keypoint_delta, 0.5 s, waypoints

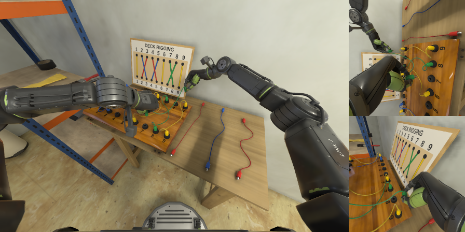R 67 354 561, -52 85 -12, -36 -9 93, 4, tips 15 34 124, 16 59 126, 7 45 63, -11 43 56, -22 42 51. L -122 349 364, -34 82 45, -88 -11 -46, 3, tips 16 -35 124, 16 -60 126, 6 -45 63, -10 -43 56, -22 -42 51. Base. Head 0 46. Camera 525, 0 72 69, 100 0 0

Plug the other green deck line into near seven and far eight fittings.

R500569511458466489466471482t501511497i502489496r500499500l500500500 L485576497485469532475465532t501490497i502511497m500500500r500500500l501500500 B500500500
